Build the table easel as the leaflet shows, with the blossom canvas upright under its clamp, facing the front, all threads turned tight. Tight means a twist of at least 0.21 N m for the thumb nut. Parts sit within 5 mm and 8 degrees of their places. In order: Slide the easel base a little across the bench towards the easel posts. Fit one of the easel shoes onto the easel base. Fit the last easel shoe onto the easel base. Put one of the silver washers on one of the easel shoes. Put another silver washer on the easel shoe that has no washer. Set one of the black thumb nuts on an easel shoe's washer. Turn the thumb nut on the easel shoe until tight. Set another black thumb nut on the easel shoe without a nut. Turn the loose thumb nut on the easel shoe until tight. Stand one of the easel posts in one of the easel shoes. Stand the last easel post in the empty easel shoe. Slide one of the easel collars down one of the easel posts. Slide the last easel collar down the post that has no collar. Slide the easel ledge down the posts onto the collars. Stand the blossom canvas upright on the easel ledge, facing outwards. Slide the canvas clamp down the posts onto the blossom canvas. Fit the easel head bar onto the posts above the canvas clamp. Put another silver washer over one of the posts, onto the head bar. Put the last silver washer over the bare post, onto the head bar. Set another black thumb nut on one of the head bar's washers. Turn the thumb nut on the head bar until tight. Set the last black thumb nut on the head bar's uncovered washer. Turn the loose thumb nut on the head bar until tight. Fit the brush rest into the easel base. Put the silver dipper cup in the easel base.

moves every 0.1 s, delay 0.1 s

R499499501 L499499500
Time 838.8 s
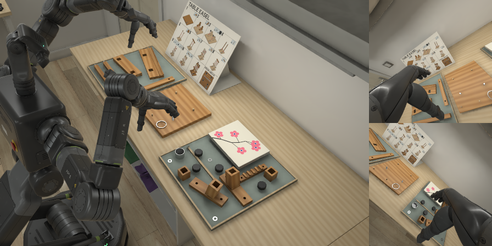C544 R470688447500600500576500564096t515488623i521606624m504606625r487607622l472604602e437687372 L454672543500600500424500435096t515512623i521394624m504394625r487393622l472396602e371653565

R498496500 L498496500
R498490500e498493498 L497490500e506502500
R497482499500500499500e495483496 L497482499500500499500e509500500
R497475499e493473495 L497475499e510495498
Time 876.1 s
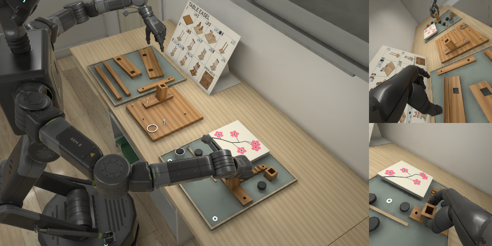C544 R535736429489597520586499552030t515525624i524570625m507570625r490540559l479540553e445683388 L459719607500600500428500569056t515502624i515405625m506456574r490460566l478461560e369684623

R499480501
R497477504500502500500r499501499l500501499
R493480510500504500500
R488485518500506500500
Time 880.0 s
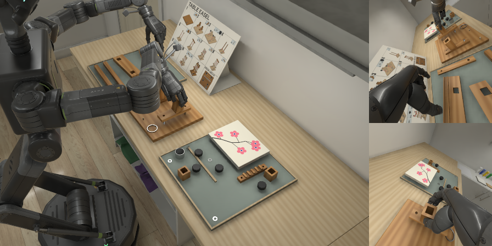C544 R488725515517598513555502416030t514525624i524570625m506570625r490543556l478542551e462667453 L459719607500600500428500569056t515502624i515405625m506456574r490460566l478461560e369684623

R499504499
R499505499
R500505499
R500505499
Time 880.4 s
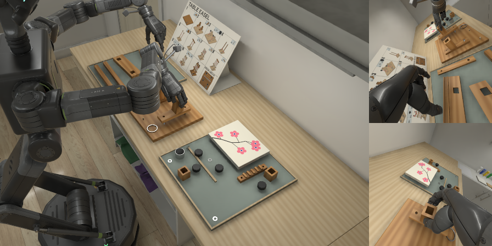C544 R488727516517598513555502416030t514525624i524570625m506570625r490543556l478542551e462668453 L459719607500600500428500569056t515502624i515405625m506456574r490460566l478461560e369684623

R499505499
R499505499
R499505499
R499505499
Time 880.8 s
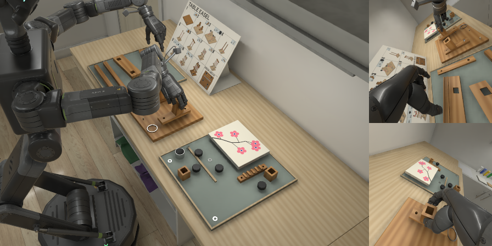C544 R488729516517598513555502416030t514525624i524570625m506570625r490543556l478542551e462669454 L459719607500600500428500569056t515502624i515405625m506456574r490460566l478461560e369684623

R499504499
R499504499
R500505499
R500507499500499501500
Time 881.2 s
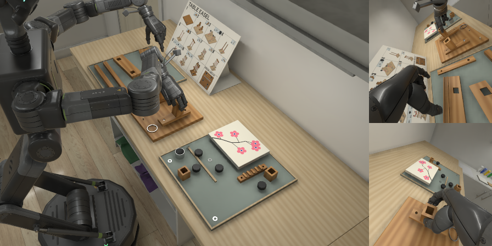C544 R488731516517598513555502416030t514525624i523570625m505570625r490543556l478542551e462670454 L459719607500600500428500569056t515502624i515405625m506456574r490460566l478461560e369684623

R500498499500500500500
R500494499500500500500
hold
hold
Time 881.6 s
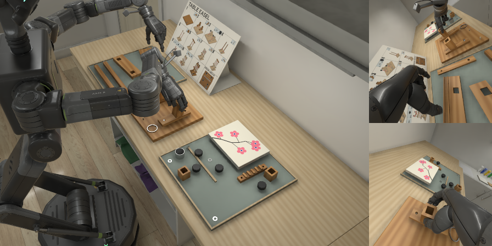C544 R489731516517598513555502416030t514525624i523570625m505570625r490543556l478542551e462671454 L460719607500600500428500569056t515502624i515405625m506456574r490460566l478461560e369684623

hold
hold
R499499499
R499501499
R499502499499500501500
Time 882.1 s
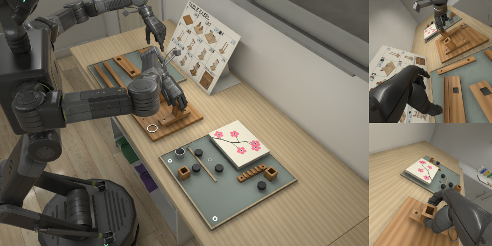C544 R488731516517598513555502416030t514525624i523570625m505570625r490543556l478542551e462671454 L459719607500600500428500569056t515502624i515405625m506456574r490460566l478461560e369684623

R499503499t503533488m500483494
R499503499
R499504499
R499503499
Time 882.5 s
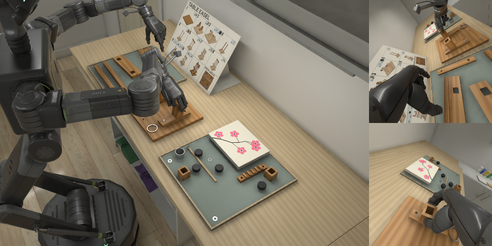C544 R488732516516598512555501416030t514525624i524569625m506570625r490543556l478542551e462672454 L459719607500600500428500569056t515502624i515405625m506456574r490460566l478461560e369684623

hold
R499500499t503532488i498483495m500484493
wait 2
R499499499500500500500t502521494i499489498m499489497
Rt500505499i500497499m500497499
Rt500499500i500501500m500501500
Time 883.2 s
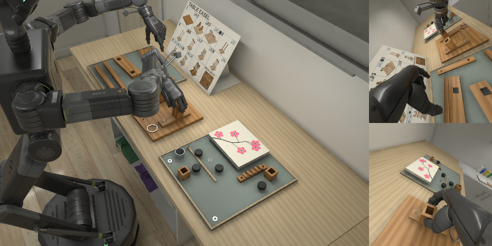C544 R488734516516598512555501416030t514525624i524570625m507570625r490543556l478542551e462672455 L459719607500600500428500569056t515502624i515405625m506456574r490460566l478461560e369684623

Rt500499500i500501500m500501500
Rt500499500i500502500m500502500
Rt500498500i500502500m500502500
Rt500492500i500507500m500506500r500499502l500499501
Ri500508500m500507500r500500504l500499504
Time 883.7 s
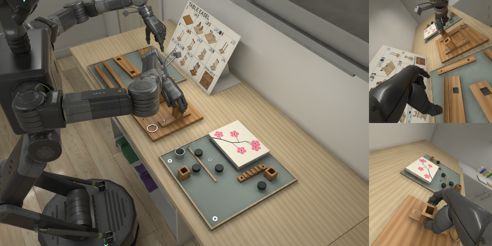C544 R488734516516598512555501416037t514521624i524573625m507573625r490543556l478542551e462672455 L459719607500600500428500569056t515502624i515405625m506456574r490460566l478461560e369684623

Rt501495500i500504500m500504500r500499503l500499503
Rr500497504l501499505
Rr500498504l500500503
Rr500498504l500500503
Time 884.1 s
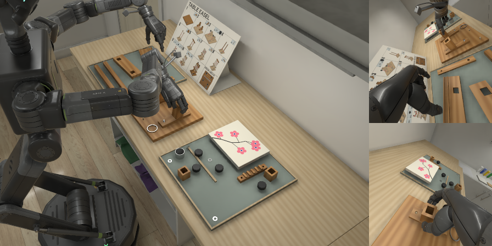C544 R488734516516598512555501416049t515515624i524579625m507579625r490540561l478540556e462672455 L459719607500600500428500569056t515502624i515405625m506456574r490460566l478461560e369684623

Rr500500502
Rr500500502
Rr500500502l501500501
Rr500500502
R499495498
R499488497l500499501
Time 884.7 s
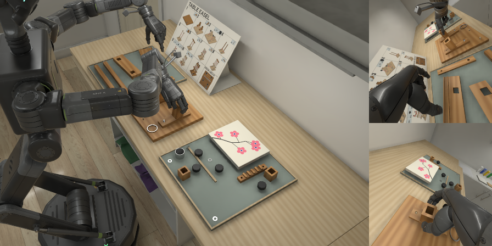C544 R488734516516598512555501416049t515515624i524579625m507579625r490540566l479540559e462672455 L459719607500600500428500569056t515502624i515405625m506456574r490460566l478461560e369684623

R500480497
R502476496
R504476496
R504479497
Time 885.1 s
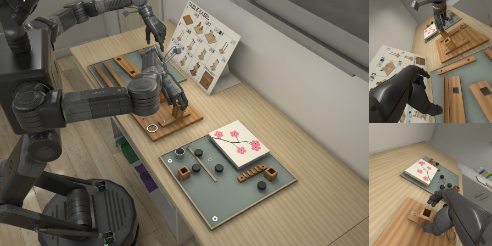C544 R488729515516598512555501416049t515515624i524578625m507579625r490540566l479539560e462669453 L459719607500600500428500569056t515502624i515405625m506456574r490460566l478461560e369684623

R502486498
hold
hold
hold
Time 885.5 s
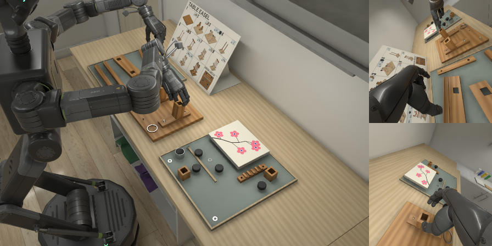C544 R490722515516598512555501416049t515515624i524578625m507579625r490540566l478539560e462667453 L459719607500600500428500569056t515502624i515405625m506456574r490460566l478461560e369684623

hold
Rt500496501i499505501m499493497
Rt500487502i496515502m498478485
Rt500479500i493522500m499468466
Rt500479498i494520497m500474460
Rt500486497i495511497m501488471
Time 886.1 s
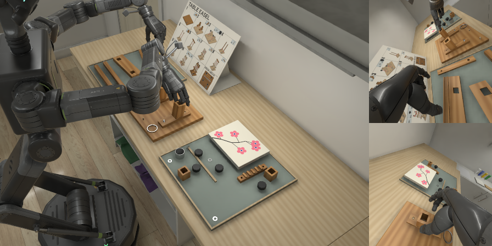C544 R490722515516598512555501416058t515502626i520595627m505555608r490540566l478539560e462667453 L459719607500600500428500569056t515502624i515405625m506456574r490460566l478461560e369684623

Rm501498483
hold
Rm500500496
R501499496t500508501i500497501
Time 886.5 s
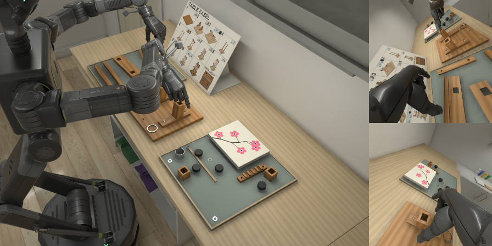C544 R490722515516598512555501416072t515488623i515605624m506544576r490540566l478539560e462667453 L459719607500600500428500569056t515502624i515405625m506456574r490460566l478461560e369684623

R505502488500502500500t500514502i500491502e501497493
R510505478499504501500t500515499i500487501
R515508468499506502500t500512494i500487497e503497481
R517509463499507503500t501512487i500489492e503495478
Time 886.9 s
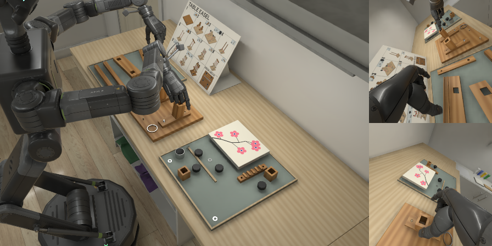C544 R491723511516598511553501415054t515501624i515596626m506543575r490540566l478539560e462666450 L459719608500600500428500569056t515502624i515405625m506456574r490460566l478461560e368684623

R519509460499509503500t501511485i500489485e502494476
R519508460499511503500t501509489i501489486
R519509460498513504500t501511494i501490491
R519510460498514505500i502490497
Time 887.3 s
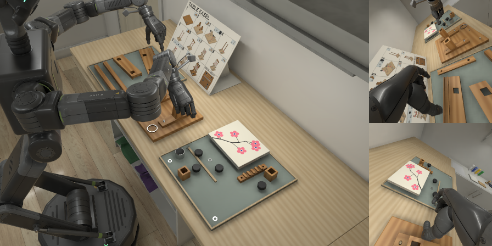C544 R498727497514599508543502410030t516516609i516579611m506543575r490540566l478539560e463665441 L459719607500600500428500569056t515502624i515405625m506456574r490460566l478461560e369684623

R520509460498515505500i501494499
R520509460498515505500t500501500i501495500
R519510460498515505500e500505490
R519510461498514505500i500498500
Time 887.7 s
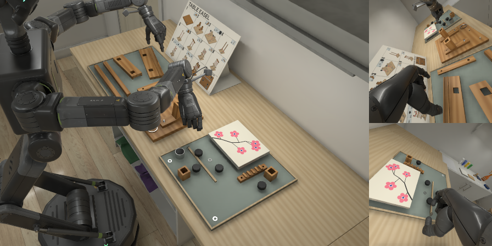C544 R506731482508600504525502403018t517524607i517569608m506543575r490540566l478539560e463668435 L459719607500600500428500569056t515502624i515405625m506456574r490460566l478461560e368684623

R519511461498512504500t500501500
R518512462499510503500t500503498i500495498m500500499r500501499l500500499
R516514464499508502500t501503500i500499500m500501500r500501500l501500500
R514515469499506502500t501501500i500501500
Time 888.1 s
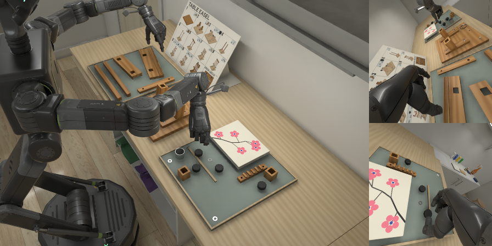C544 R513736467502600501509500400015t517525606i517567607m506543574r490540566l478539559e463671431 L459719607500600500428500569056t515502624i515405625m506456574r490460566l478461560e368684623

R509515479499504501500m500500501r500500501
R505512488
R502506495500501500500
R500502498
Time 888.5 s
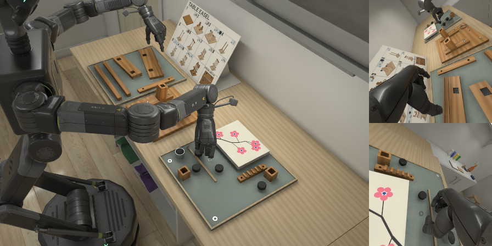C544 R517741458500600500502500400015t518526606i517568607m506543575r490540566l479539560e463674430 L459719607500600500428500569056t515502624i515405625m506456574r490460566l478461560e368684623

hold
hold
R499509499
R499519499501501499500e501508506
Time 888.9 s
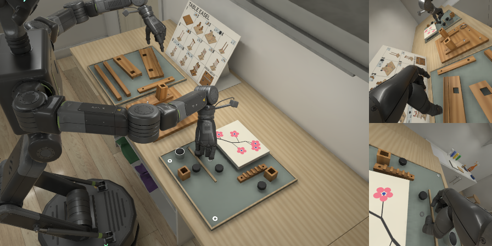C544 R517742458500600500502500400015t518526606i517568607m506543575r490540566l479539560e463675430 L459719607500600500428500569056t515502624i515405625m506456574r490460566l478461560e368684623

R499526499
R500523499
R499517499
R500511499
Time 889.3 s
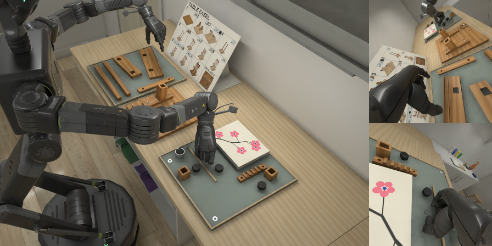C544 R517750458501600500501500400015t518526606i517568607m506543575r490540566l479539560e463678431 L459719607500600500428500569056t515502624i515405625m506456574r490460566l478461560e368684623

R499505499
hold
hold
Rt500503500i500498501
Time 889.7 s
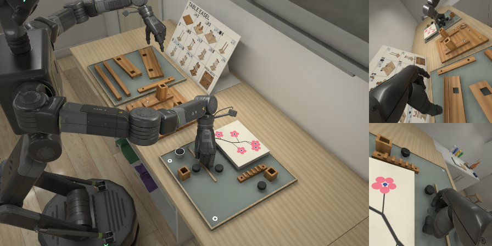C544 R517753458501600500501500400015t518526606i517568607m506543575r490540566l479539560e463680432 L459719607500600500428500569056t515502624i515405625m506456574r490460566l478461560e368684623

Rt500505500i500496501
Ri500496501
Rt500503500i501495500
Ri501495500
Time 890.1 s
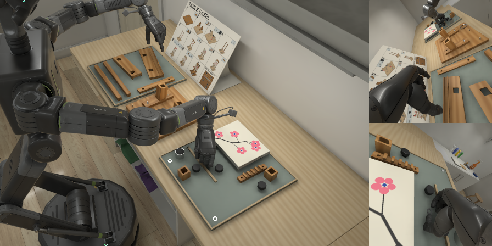C544 R517753458501600500501500400009t518530606i517565608m506543575r490540566l479539560e463680432 L459719607500600500428500569056t515502624i515405625m506456574r490460566l478461560e368684623

Rt500502500i501495500
Rt500502500i500495500
Rt500503500i500495500
Rt500503500i500495500
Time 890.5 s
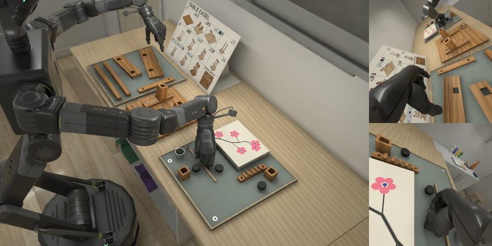C544 R517753458501600500501500400004t518533607i518560608m506543575r490540566l479539560e463680432 L459719607500600500428500569056t515502624i515405625m506456574r490460566l478461560e368684623

Rt500503500i501495500
Rt500500499i500498499m500500499r500500499
Rt500502497i501496497m500500497r500500497l500500498
Rl500500497
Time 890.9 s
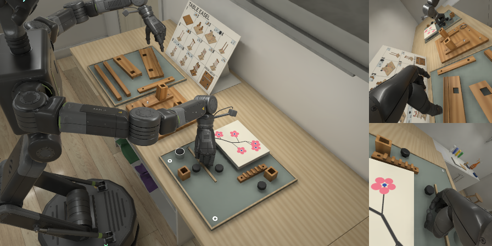C544 R517753458501600500501500400003t518533607i518558608m506543574r490540566l479539559e463680432 L459719607500600500428500569056t515502624i515405625m506456574r490460566l478461560e368684623

Rt501505498i501496498m500500497r500500497
Rt500504498m500500497r500500497l501500497
Rm500500497r500500497
Rm500500497r500500497l500500498
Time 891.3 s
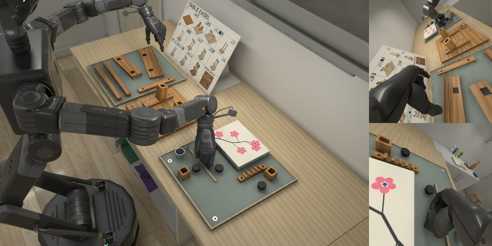C544 R517753458501600500501500400003t518533606i519559608m506543570r490540562l479539556e463680432 L459719607500600500428500569056t515502624i515405625m506456574r490460566l478461560e368684623

hold
R500497499m500500497r500501498l500501498
R500493499
R500489499
R499486498m500501498r499501499l500501499
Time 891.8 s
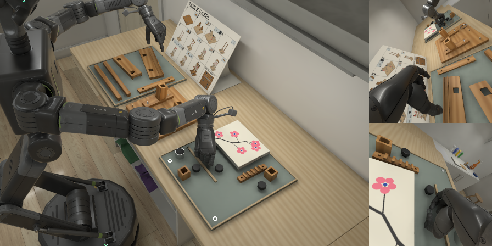C544 R517753458501600500501500400003t518533606i519558608m506543566r491541559l479540553e463680432 L459719607500600500428500569056t515502624i515405625m506456574r490460566l478461560e368684623

R497486500500499500500t500502499i500496499m500501499
R495485503500498500500m500501501r500501500l500500501
R490486510500497500500m500500503r500500501
R484487516500495500500r500500502
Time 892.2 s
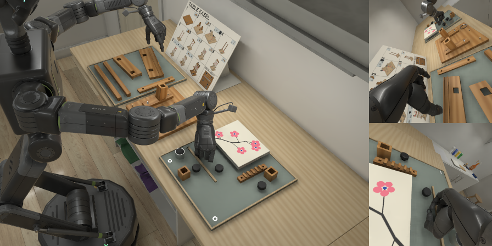C544 R516748459501600500502500400003t518533606i518558609m506544565r490542558l479541553e463677430 L459719607500600500428500569056t515502624i515405625m506456574r490460566l478461560e368684623

R476489526500492500500l500500501
R468488535500488500500e501491506
R463489542500485500500e501491511
R460491545500481500500e501492514
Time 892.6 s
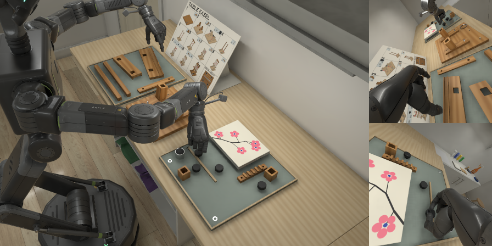C544 R509743468501600500512500401003t518533606i518558609m506544567r490542560l478541554e463675431 L459719607500600500428500569056t515502624i515405625m506456574r490460566l478461560e368684623

R459493545501478501500e501495516
R459494546501475501500e500493518
R460495545501474500500e500485524
R461496543500473500500e499484527
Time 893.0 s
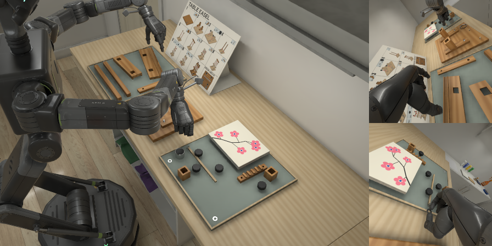C544 R494740486501600501539501408003t518533606i518558609m506544567r490542560l478541554e463672436 L459719607500600500428500569056t515502624i515405625m506456574r490460566l478461560e368684623

R461497543500472500500e498487529
R460496544500472500500
R460498544501474500500
R459498545501476500500
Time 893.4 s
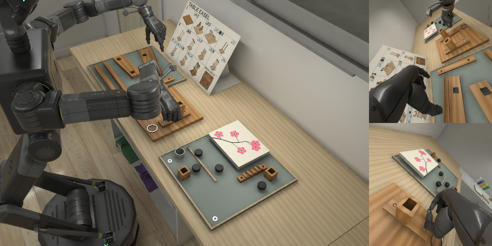C544 R479740503501600501569500427003t518533606i518558609m506544567r490542560l478541554e463667447 L459719608500600500428500569056t515502624i515405625m506456574r490460566l478461560e368684623

R460499545501479500500
R459501546501481500500e489501541
R462503543501484500500e488508539
R467504536500488500500e489519531
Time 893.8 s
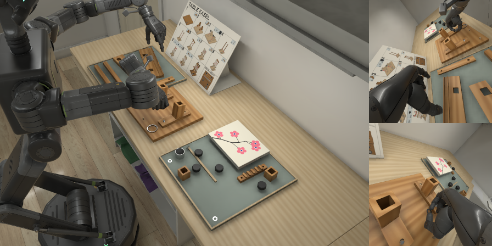C544 R464740521501600502587500450003t518533606i518558609m506544567r490542560l478541554e460668460 L459719607500600500428500569056t515502624i515405625m506456574r490460566l478461560e369684623

R476506526500492500500e491528521
R484507516501495500500e493524514
R492507508e496516507
hold
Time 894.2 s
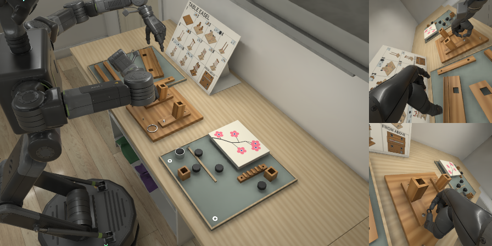C544 R454742533501600502592500462003t518533606i518558609m506544567r490542560l478541554e457675470 L459719608500600500428500569056t515502624i515405625m506456574r490460566l478461560e369684623

R498500500
hold
hold
hold
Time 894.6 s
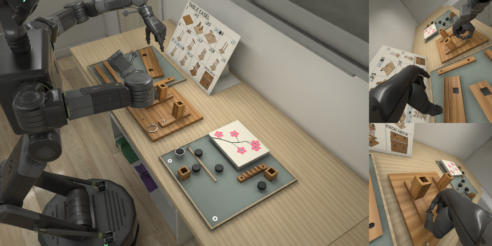C544 R453743534501600502593500462003t518533606i518558609m506544567r490542560l478541554e456677470 L459719607500600500428500569056t515502624i515405625m506456574r490460566l478461560e369684623

R499501499499499500500
R499503499498499501500e498509502
R499505499498500501500e497514502
R500505498e498515500
R500505498e498513500
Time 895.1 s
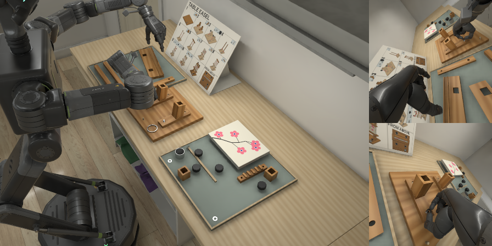C544 R453744534500600501593501463003t518533606i518558609m506544567r490542560l478541554e456680470 L459719607500600500428500569056t515502624i515405625m506456574r490460566l478461560e369684623

R499505498e498513500
R499505499e497513501
R499505499e497512501
Re498508501
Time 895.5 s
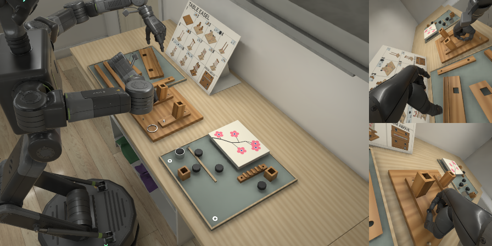C544 R453746534500600500593500463003t518533606i518558609m506544567r490542560l478541554e455684470 L459719607500600500428500569056t515502624i515405625m506456574r490460566l478461560e369684623

hold
hold
Rt500501500i500498499
Rt500500499i500499500
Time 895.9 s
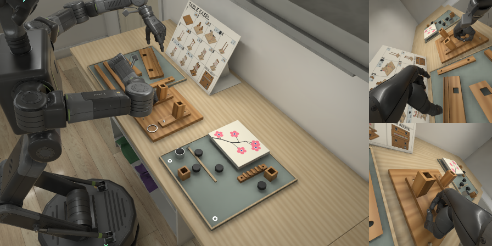C544 R453747534500600500593500462003t518533607i518558608m506544567r490542560l478541554e455686470 L459719607500600500428500569056t515502624i515405625m506456574r490460566l478461560e369684623

Rt500499500i500501500
Rt500498500i500502500
Rt500497500i500503500
Rt500497500i499504500
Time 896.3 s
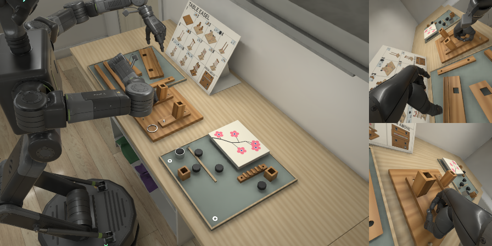C544 R453747534500600500593500463004t518532606i518559608m506544567r490542560l478541554e455686470 L459719607500600500428500569056t515502624i515405625m506456574r490460566l478461560e369684623

R500499498499500500500t499494500i498510500m500500502r500500502l500500502
Rt499496500i498510500r500498503
Rt500498500i499509500m500499505r500498503
Rm500499505r500499503l500500502
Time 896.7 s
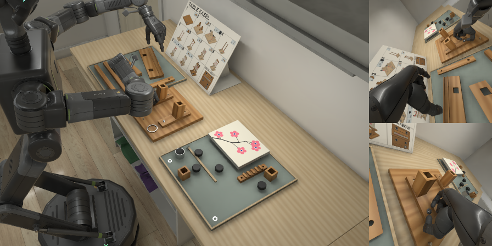C544 R453747534500600499593500463015t517526606i517567608m506544569r490541562l478541556e455686470 L459719607500600500428500569056t515502624i515405625m506456574r490460566l478461560e369684623

Rm500500504
Rr500500502
Ri500499500r500500502l501500501
Ri500498500
Rl500499501
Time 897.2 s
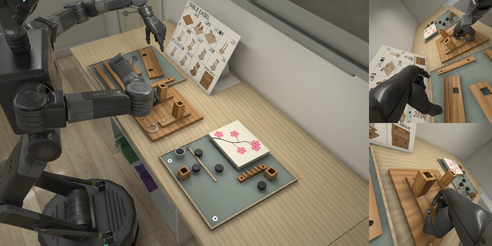C544 R453747533500600499593500463016t518526606i517571607m506544574r490540566l479540558e455686470 L459719607500600500428500569056t515502624i515405625m506456574r490460566l478461560e369684623

R500499498i500497500l500499501
R502495493501501500500
R506490486501502500500
R510487476500503500500e510484482
R515489468500504500500e513472477
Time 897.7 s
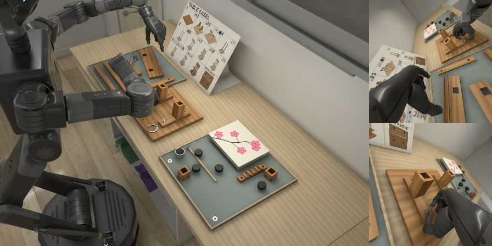C544 R454746532500600500592500462015t518527606i517568607m506544574r490540566l478539559e456686468 L459719608500600500428500569056t515502624i515405625m506456574r490460566l478461560e369684623

R519491457500506500500e514468470
R523492450500508500500e514478458
R525492444500510500500e512484451
R526492442500512500500e509479451
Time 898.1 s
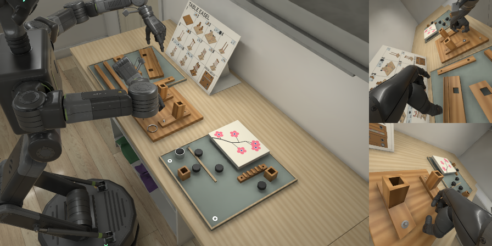C544 R460743520500600500590500456015t518527606i517568607m506544574r490540566l478539559e461676456 L459719607500600500428500569056t515502624i515405625m506456574r490460566l478461560e369684623

R526493442499513500500e505481454
R526494443499514500500e502486453
R527496442499515500500e499493451
R527497442500517500500e496496453
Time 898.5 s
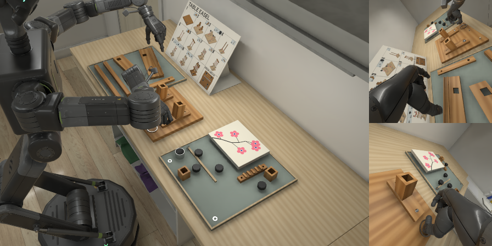C544 R471740496500600500581500441015t518527606i517568607m506544574r490540566l478539559e463670437 L459719607500600500428500569056t515502624i515405625m506456574r490460566l478461560e369684623

R527496443500518500500e494495455
R526497442500519500500
R526497443500519500500
R526497443499519500500
